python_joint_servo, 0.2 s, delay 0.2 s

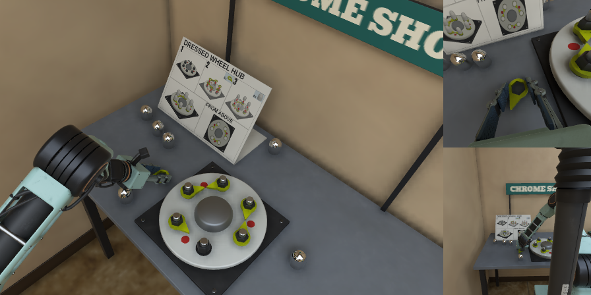R joints 2 53 35 112 48 -42 131, 626 214 24, 71 5 -71, 8 -100 0, 45. Torso joints 396. Base. Camera 236 -403 951, 50 45 -74, 71 -70 6
arm.servo_j([0.035, 0.931, 0.610, 1.954, 0.838, -0.738, 2.281])
arm.gripper.move(0.045)
torso.move(0.396)
base.move(0.000, 0.000, 0.000)

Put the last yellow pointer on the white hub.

arm.servo_j([0.037, 0.919, 0.611, 1.958, 0.848, -0.733, 2.275])
arm.gripper.move(0.035)
